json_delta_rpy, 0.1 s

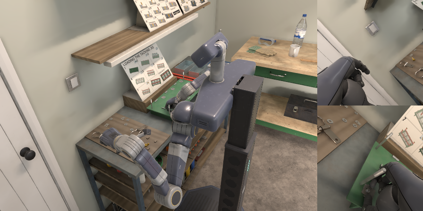R 382 -163 68, 0 0 -100, 100 -2 0, 9, tips 18 30 107, 18 62 108, 6 46 63, -10 43 55, -22 42 51. L 329 430 311, 46 -12 -88, -85 23 -48, 51, tips 15 -2 124, 14 -92 125, 6 -44 74, -10 -40 66, -21 -39 59. Base. Camera -314 937 1038, 49 -66 -57, -83 -55 -7

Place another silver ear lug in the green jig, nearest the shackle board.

{"right": {"grip": 0.12, "thumb": {"thumb_x": 0.0, "thumb_y": -1.1, "thumb_z": 0.2}, "index": {"index_x": 0.6, "index_y": 1.0, "index_z": -0.1}}}
